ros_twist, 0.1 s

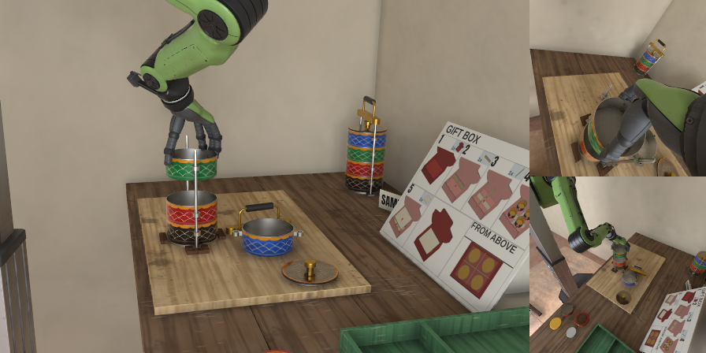R 283 -367 1001, 4 9 -100, 77 -63 -2, 96, tips 15 -14 121, 22 106 124, 3 103 127, -14 101 123. Base. Camera -971 -454 1322, 96 -6 -28, -6 -100 2

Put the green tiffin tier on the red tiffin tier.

twist: {linear: {x: 0.000, y: 0.000, z: -0.079}, angular: {x: 0.00, y: 0.00, z: 0.00}}
gripper: {position: 0.089}
thumb: {thumb_x: 0.000, thumb_y: 0.000, thumb_z: 0.000}
index: {index_x: 0.000, index_y: 0.000, index_z: 0.000}
middle: {middle_x: 0.000, middle_y: 0.000, middle_z: 0.000}
ring: {ring_x: 0.000, ring_y: 0.000, ring_z: 0.000}
cmd_vel: {linear: {x: 0.000, y: 0.000}, angular: {z: 0.00}}
